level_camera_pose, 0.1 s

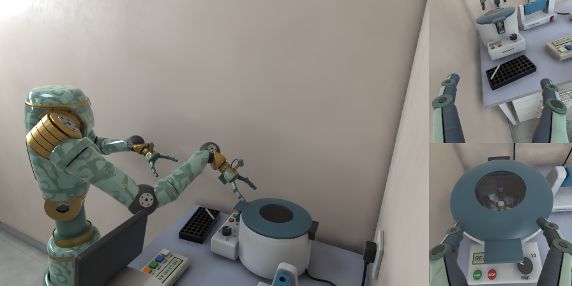R 107 429 782, 69 61 -38, -48 0 -88, 77, tips 0 -44 96, 0 44 96. L -178 440 995, 77 36 -54, -64 30 -71, 83, tips 0 50 96, 0 -49 97. Camera 628, 0 33 95, 100 -1 0
R527607446569561462452500412077t500500500i500500500 L456610499577536446436530429083t500500500i500500500

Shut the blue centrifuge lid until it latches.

R517603451569561462452500412070t500503500i500497500 L455610499577535447437530429083
